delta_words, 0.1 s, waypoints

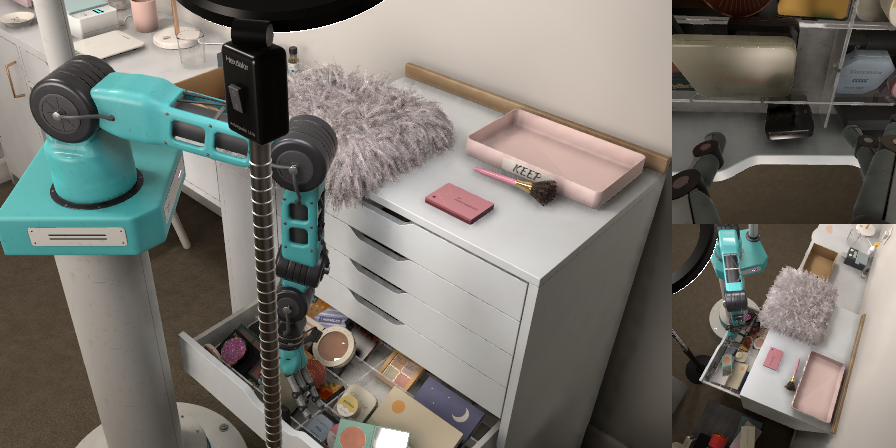R -104 1105 980, -12 98 -14, 77 0 -64, 94, tips 0 -55 122, 19 83 112, 0 54 123, -19 83 112. Camera 1193, 0 58 82, 100 0 0

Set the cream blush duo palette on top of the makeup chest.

R left 1 up 8 away 27 tipaway 8 cw 3 tipright 6 open 12t500491500i500502498m500508500r500502498
